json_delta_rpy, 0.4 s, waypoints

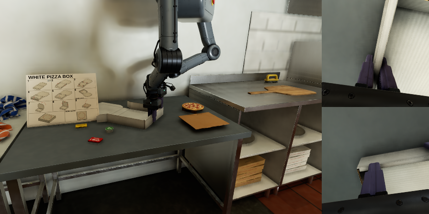R 182 -71 69, 0 0 -100, 0 100 0, 0. L 178 57 26, -2 0 -100, 100 0 -2, 14. Base. Camera -279 1043 461, 36 -88 -31, -92 -39 2

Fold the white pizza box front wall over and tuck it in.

{"right": {"position": {"x": -1.5, "y": 0.2, "z": -12.1}, "rotation": {"roll": -0.2, "pitch": -0.2, "yaw": 0.1}, "grip": 0.01}, "left": {"position": {"x": 0.2, "y": 0.2, "z": 0.7}, "rotation": {"roll": -0.1, "pitch": 0.0, "yaw": 0.0}, "grip": 0.11}, "base": {"forward": 0.0, "left": -0.1, "turn_left": 0.0}}
